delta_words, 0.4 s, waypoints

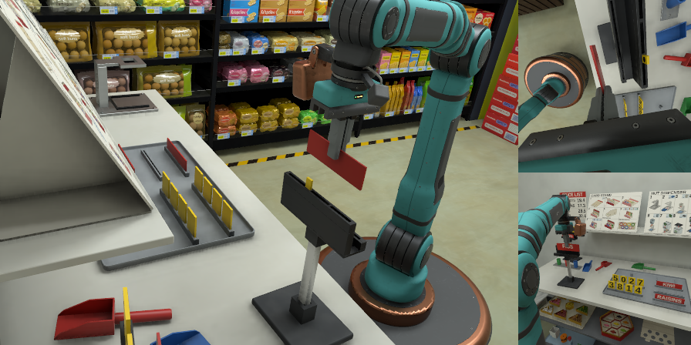R 169 363 768, -1 100 1, -85 0 -52, 2. Camera 678, 5 48 88, 100 -10 0

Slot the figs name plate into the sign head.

R left 2 down 20 near 69 tipnear 1 close 1
